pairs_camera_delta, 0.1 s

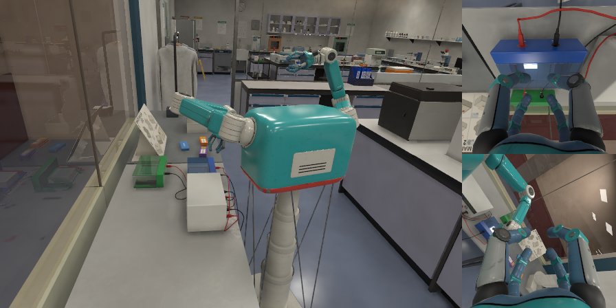R 284 -447 1419, -96 24 -13, -27 -67 69, 39, tips 0 -27 123, 26 0 123, 0 26 123, -26 0 123. L -92 -28 1574, -36 87 34, 74 49 -45, 40, tips 0 26 123, 26 0 123, 0 -27 123, -27 0 123. Base. Camera 813, 5 -91 -41

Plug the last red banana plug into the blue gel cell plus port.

R: position x=+0 y=+0 z=+0 grip=+1 thumb thumb_x=+0 thumb_y=+0 thumb_z=+0 index index_x=+1 index_y=+0 index_z=+0 middle middle_x=+0 middle_y=+1 middle_z=+0 ring ring_x=-1 ring_y=+0 ring_z=+0 | L: position x=-21 y=-19 z=-33 rotation rx=-0.4 ry=-0.2 rz=+0.0 grip=+1 thumb thumb_x=+0 thumb_y=+0 thumb_z=+0 index index_x=+0 index_y=+0 index_z=+0 middle middle_x=+0 middle_y=-1 middle_z=+0 ring ring_x=+0 ring_y=+0 ring_z=+0 | base forward=+0 left=+0 turn_left=+0.0
